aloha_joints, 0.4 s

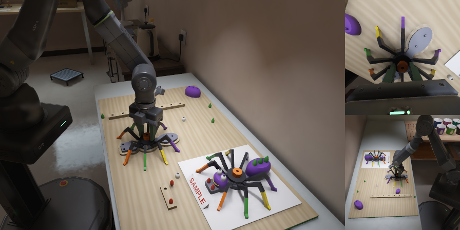R joints -16 48 98 0 35 124, 509 61 862, 0 0 -100, 95 -30 0, 37. Torso joints 503. Base. Camera 708 -548 1399, -14 81 -57, 98 19 2
[-0.281, 0.831, 1.707, -0.007, 0.605, 2.163, 0.34, 0.503, 0.000, 0.000, 0.000]

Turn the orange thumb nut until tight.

[-0.280, 0.830, 1.710, -0.009, 0.600, 1.326, 0.34, 0.503, 0.000, 0.000, 0.000]
